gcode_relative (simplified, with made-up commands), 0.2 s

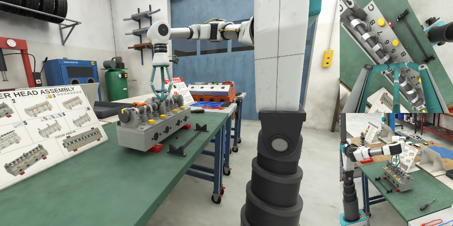R 474 -125 973, 1 1 -100, -47 88 0, 0, tips 0 -4 198, 6 2 198, -5 3 198. Base. Camera 21 511 1083, 53 -82 -23, -84 -54 -4

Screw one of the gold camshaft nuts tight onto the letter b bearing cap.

G91 G1 X-0.1 Y-0.2 Z-0.2 A-0.3 B-0.2 C-19.1 S16.6
